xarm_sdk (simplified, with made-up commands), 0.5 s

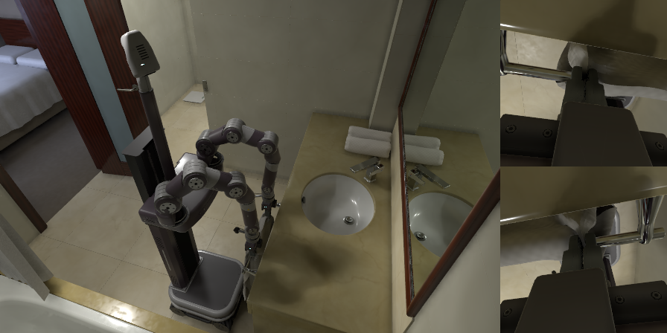R 348 -40 760, -1 0 -100, 0 -100 0, 7. L 349 226 761, 0 0 -100, 0 -100 0, 6. Camera 667 -857 2094, -27 71 -65, 95 32 -4
right.set_servo_cartesian([347.8, -39.7, 760.3, 180.0, 0.7, 0.2])
right.set_gripper_position(61)
left.set_servo_cartesian([349.3, 226.4, 760.6, 179.8, 0.1, -0.3])
left.set_gripper_position(56)

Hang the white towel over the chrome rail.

right.set_servo_cartesian([347.8, -39.9, 757.6, 180.0, 0.5, 0.2])
right.set_gripper_position(58)
left.set_servo_cartesian([348.7, 226.3, 758.1, 179.9, 0.0, -0.3])
left.set_gripper_position(63)
